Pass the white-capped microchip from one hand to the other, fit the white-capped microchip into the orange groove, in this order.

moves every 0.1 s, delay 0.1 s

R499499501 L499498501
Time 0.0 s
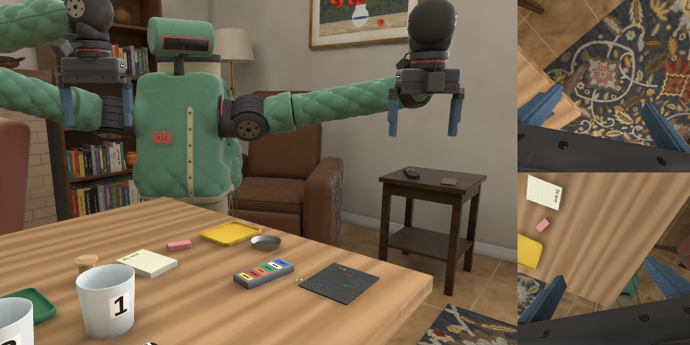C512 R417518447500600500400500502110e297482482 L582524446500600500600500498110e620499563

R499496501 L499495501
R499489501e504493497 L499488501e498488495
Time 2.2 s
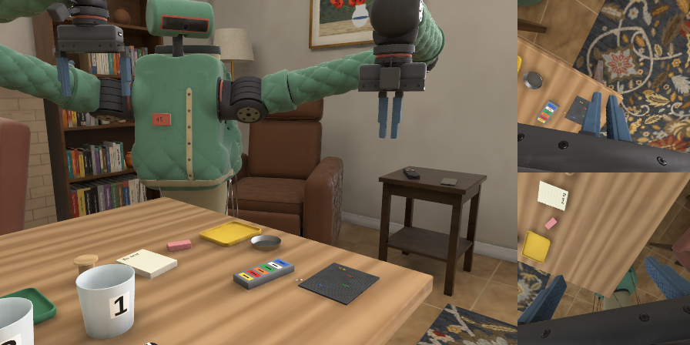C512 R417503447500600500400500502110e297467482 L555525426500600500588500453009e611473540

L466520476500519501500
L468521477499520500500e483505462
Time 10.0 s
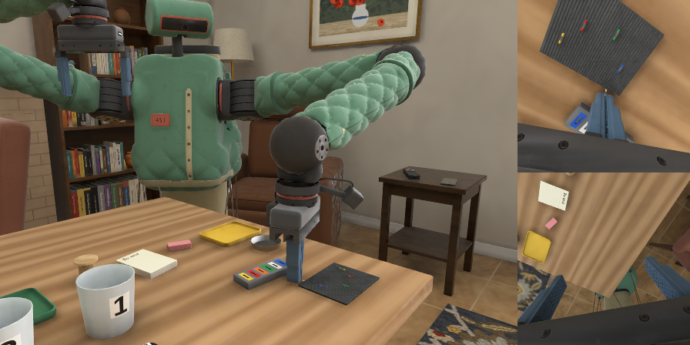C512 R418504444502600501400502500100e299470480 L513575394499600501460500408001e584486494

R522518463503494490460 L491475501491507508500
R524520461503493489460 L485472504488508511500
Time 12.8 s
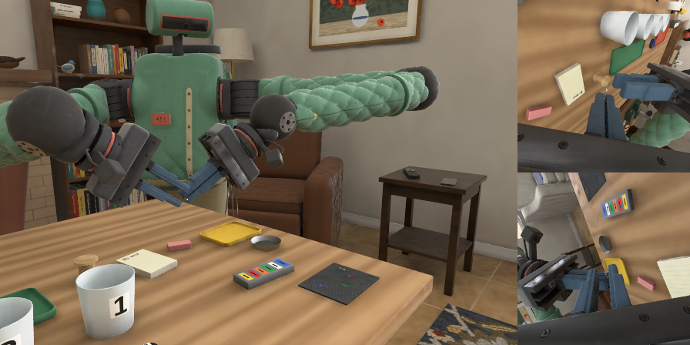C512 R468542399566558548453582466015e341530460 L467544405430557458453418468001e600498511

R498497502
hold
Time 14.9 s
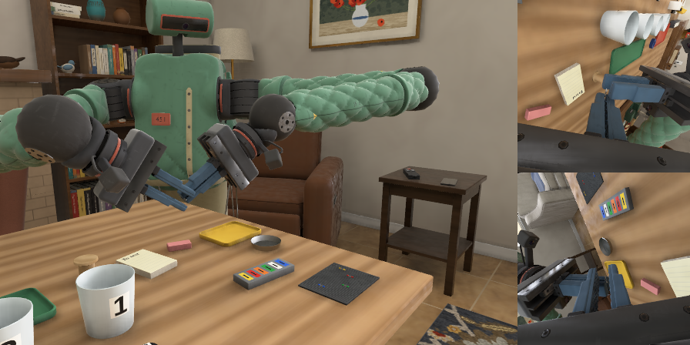C512 R470545401569557545452582470011e339532460 L466545405430557458453418468001e600498511

R499498501500500500497
hold
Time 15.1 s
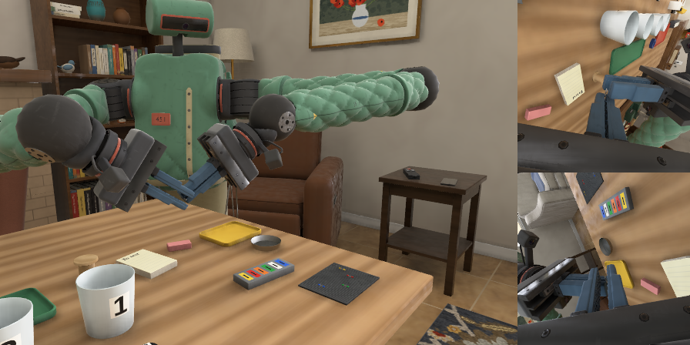C512 R470545401568557545451582470005e339532460 L466545405430557458453418468001e600498511

R500499501500500500497
hold
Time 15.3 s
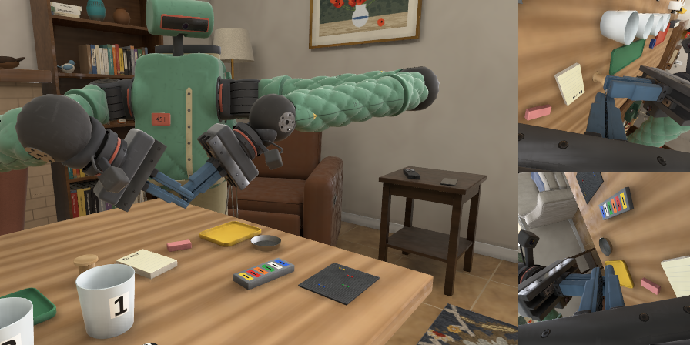C512 R470545401568557545451582470001e339532460 L466545405430557457453418468001e600498511

hold
R499498501
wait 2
L499498502500500500514
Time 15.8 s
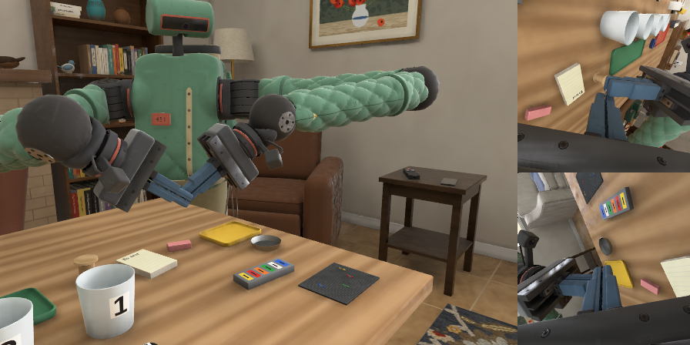C512 R470545401568557545451582470001e339532460 L466545405430557457453418468001e600498511

hold
hold
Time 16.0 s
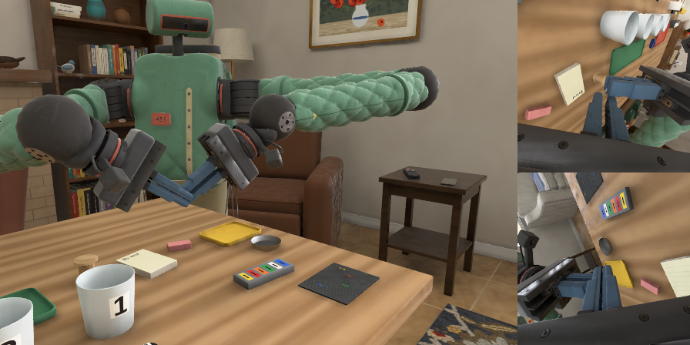C512 R470545400568557545451582470001e339532460 L466544405430557458453418468015e600498511

hold
L503495504
L512490509
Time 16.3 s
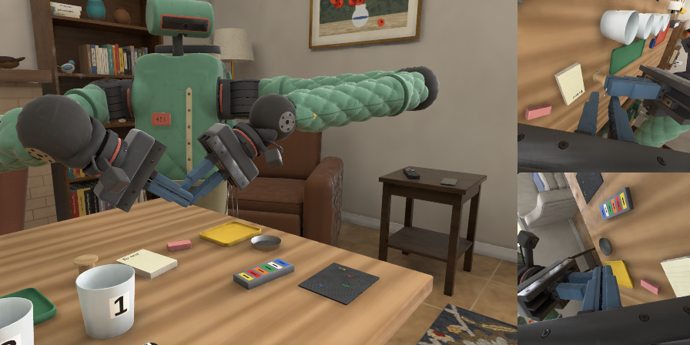C512 R470545400568557545451582470001e339532460 L466544405430557458453418468015e600498512

R499499501498500502500 L523484515
R500501500495500504500 L532481520e518502529
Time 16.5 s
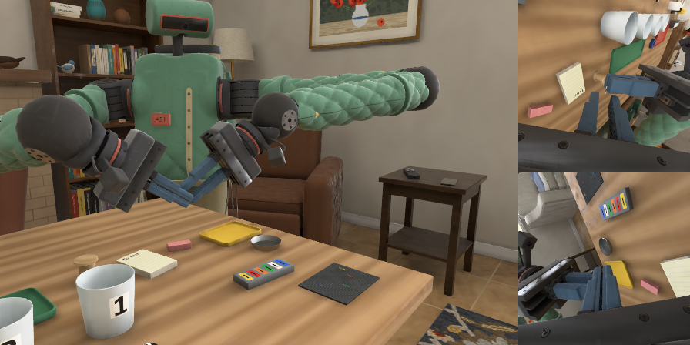C512 R470545400568557545451582470001e340532460 L470542407430557457453418468015e604498516

R502503499491500507500e509487495 L536482523e520503534
R506506498488500510500 L538484525e520507536
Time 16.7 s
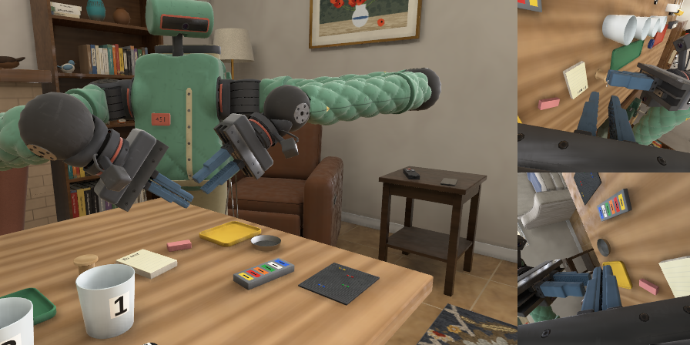C512 R470546400566562543448579466001e340530460 L477539411430557457453418468015e608498525

R512505497486500512500 L539486525e518507536
R517510496486500512500 L540489526e518508539
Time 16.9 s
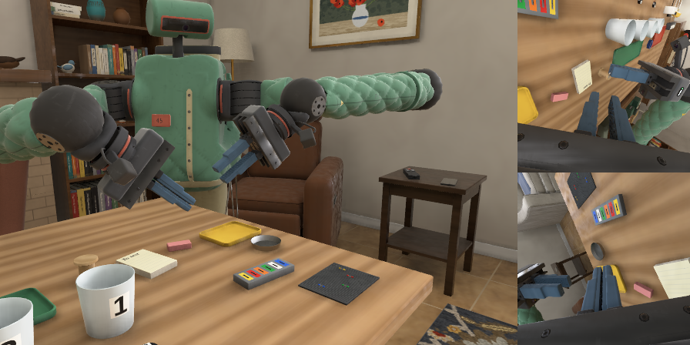C512 R472547399561570537443571459001e341524459 L485536416430557457453418468015e613499534

R521510496486500512500 L539491525e515509537
R524510496486500512500 L540492526e514508539
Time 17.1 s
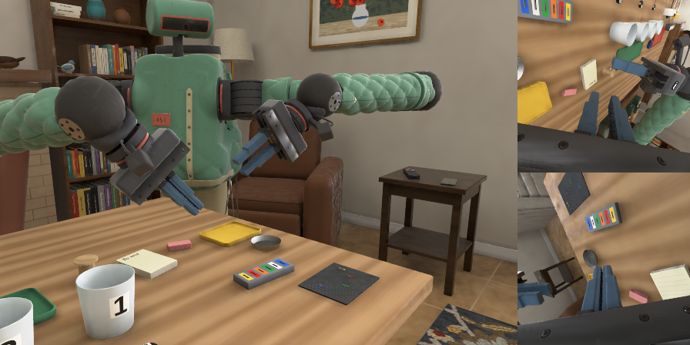C512 R476550399555578529437562453001e346520457 L494534421430557457453418468015e616501542

R528511496485500513500 L537493524
R528512496485500512500 L530495520
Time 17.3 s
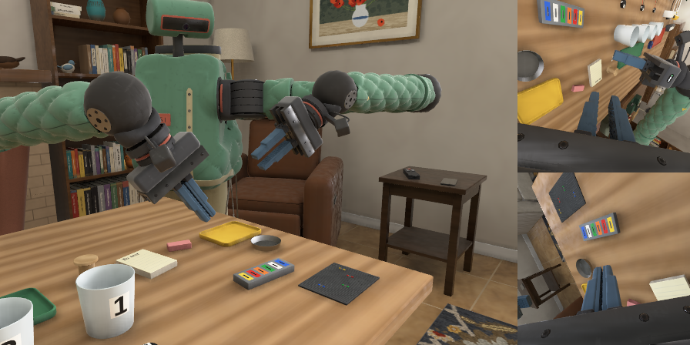C512 R481552398547586521432551447001e352515456 L502533427430557457453418468015e619502552

R527512496485500512500 L520497514
R526515496486500512500 L512497509
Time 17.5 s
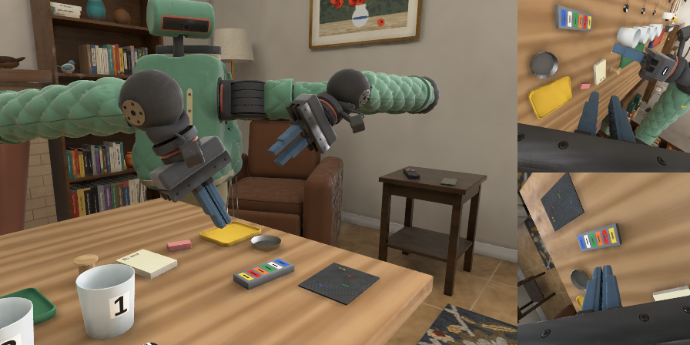C512 R488555397539591512428539442001e358511455 L508532430430557457453418468015e621503557

R525515496486500512500 L506497505
R522517497486500512500
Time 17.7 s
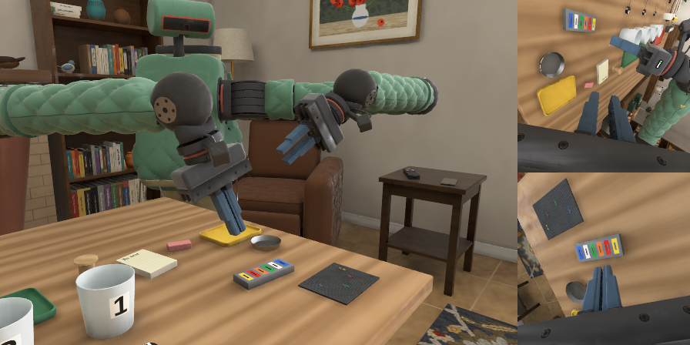C512 R493559395531595503425526439001e366507455 L510532432430557457453418468015e621504559

R516516497486500511500 L500499502
R511515498488500510500
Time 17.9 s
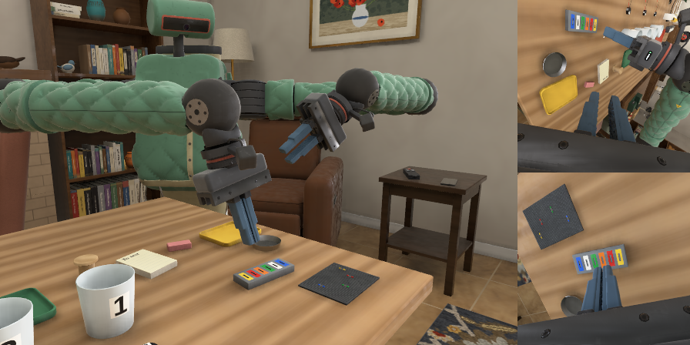C512 R498563395523597493424514437001e372505455 L511532432430557457453418468015e621504559

R506512499492500507500
R504511500495500504500
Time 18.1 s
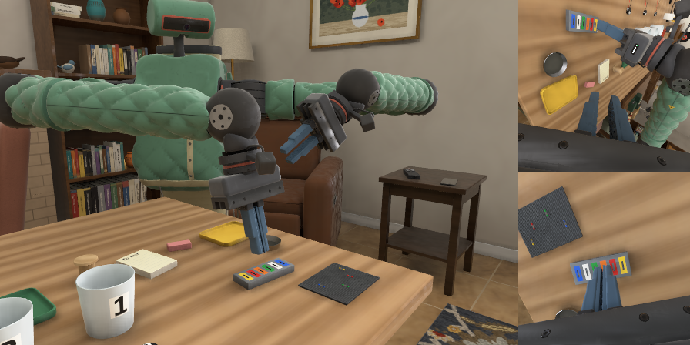C512 R500566394516598486423503436001e376503455 L511532432430557457453418468015e621504559

R502510501
R500506501
